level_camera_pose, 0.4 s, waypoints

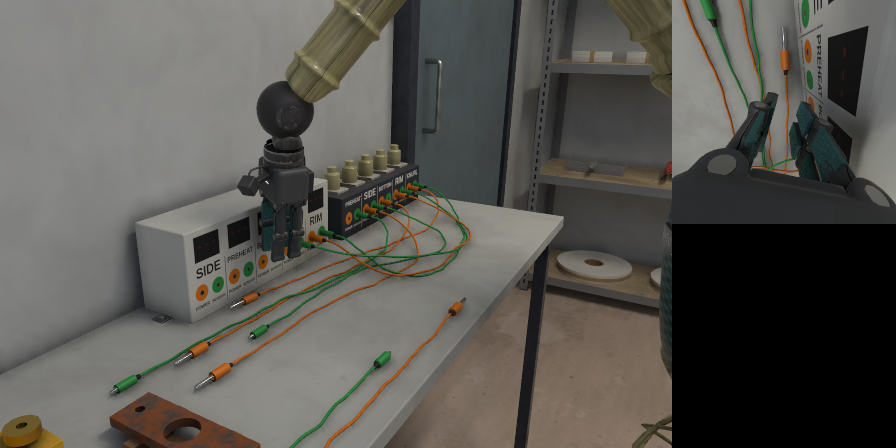R -96 341 914, -8 99 13, -50 -16 85, 28. Camera 433, 0 32 95, 100 1 0
R476585478492599513450484585028

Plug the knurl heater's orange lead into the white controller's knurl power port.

R469588471484598512424480562028
